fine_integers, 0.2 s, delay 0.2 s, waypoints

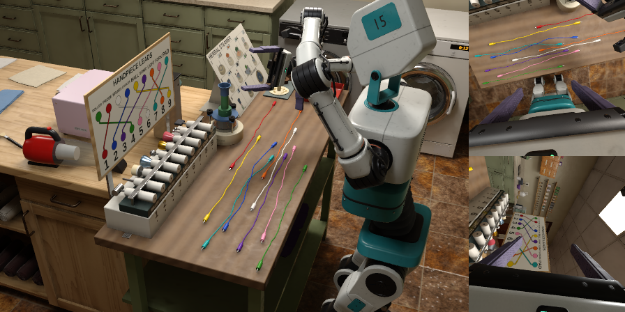R 542 -92 359, 46 86 22, -14 -17 97, 128. L 305 -4 345, 0 0 -100, 0 -100 0, 128. Base. Camera -130 1475 1119, 35 -76 -55, -91 -42 0
54242,-9245,35897,3815,17004,20984,12800,30525,-408,34517,31407,18,11,12800,0,0,0

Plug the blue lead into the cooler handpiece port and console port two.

49427,-5901,38423,-2216,17135,19967,12800,30504,-439,34519,31399,18,1,12800,-68,1,-3
